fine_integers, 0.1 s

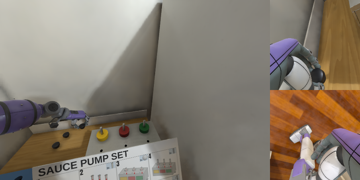R -29 -214 472, 75 43 -50, -60 12 -79, 30, tips 15 25 124, 21 69 125, 4 69 126, -12 70 122. L 532 444 855, 9 11 -99, -80 60 0, 28, tips 15 -24 124, 24 -67 126, 6 -67 125, -10 -40 59. Base. Camera 180 18 1331, 88 17 -45, 20 -98 0
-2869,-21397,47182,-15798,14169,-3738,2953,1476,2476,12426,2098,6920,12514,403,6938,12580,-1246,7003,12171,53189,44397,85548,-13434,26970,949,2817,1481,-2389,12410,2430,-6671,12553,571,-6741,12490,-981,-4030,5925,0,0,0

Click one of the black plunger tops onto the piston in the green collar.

-2865,-21423,47144,-15800,14171,-3736,2961,1460,2452,12430,2096,6907,12484,404,6940,12584,-1248,7035,12176,53151,40950,89432,-13342,27047,960,1368,1706,-4710,11737,2230,-5471,12153,539,-5664,12111,-981,-4129,5671,1,-5,1
